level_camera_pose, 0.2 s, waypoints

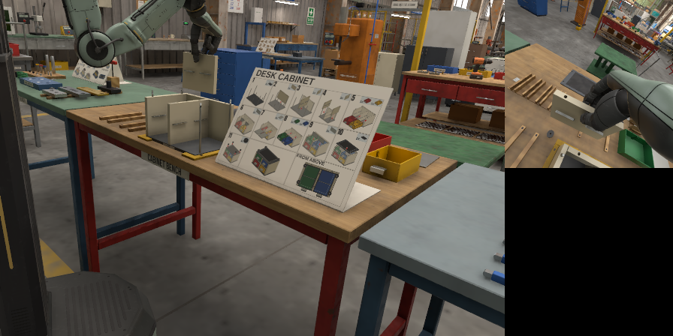R -179 111 1419, -17 98 11, 66 4 75, 9, tips 20 41 149, 31 69 150, 9 69 150, -13 51 67. Base. Camera 1233, 2 34 94, 100 -6 0
R455528605483598511566504575009t500500500i500500500m500500500r500500500 B500500500

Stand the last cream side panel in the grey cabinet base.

R459525595485598513581505558000t501516495i498494498m499491496r500499501 B501500500
